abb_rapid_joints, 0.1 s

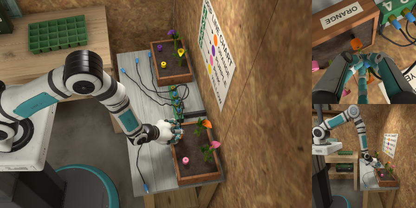R joints -6 53 116 -27 -40 7, 648 141 145, 67 37 -64, 56 31 77, 12, tips 0 -10 145, 9 -3 144, 13 9 146, -13 9 146, -9 -3 144. Torso joints 871. Base. Camera 573 -483 1342, -1 54 -84, 100 0 -2
MoveAbsJ [-6.3,53.3,115.7,-27.4,-40.2,6.7], vmax, fine, tool0;
g_MoveTo 12.1;
Set_thumb [0.0,-10.2,144.9];
Set_index [9.1,-2.6,144.2];
Set_middle [13.2,9.2,145.7];
Set_ring [-12.9,9.2,146.3];
Set_little [-9.5,-2.9,143.9];
Set_torso [870.7];
Set_base [0.0,0.0,0.0];

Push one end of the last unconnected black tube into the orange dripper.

g_MoveTo 0.0;
Set_thumb [0.0,-3.2,140.9];
Set_index [0.1,0.4,138.2];
Set_middle [0.2,1.2,138.7];
Set_ring [0.1,-0.8,138.3];
Set_little [-0.5,0.1,138.9];
Set_base [0.0,-0.1,0.0];
